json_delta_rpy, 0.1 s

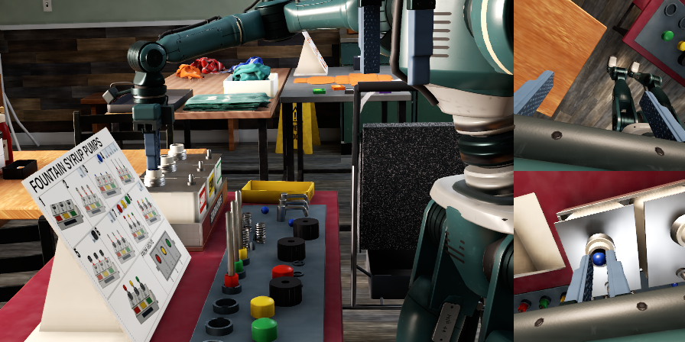R 481 -435 161, 0 0 -100, -34 -94 0, 18. L 321 340 409, 0 0 -100, 0 -100 0, 110. Base. Camera 679 1116 499, -25 -94 -23, -96 26 -3

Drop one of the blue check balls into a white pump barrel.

{"right": {"grip": 0.24}}
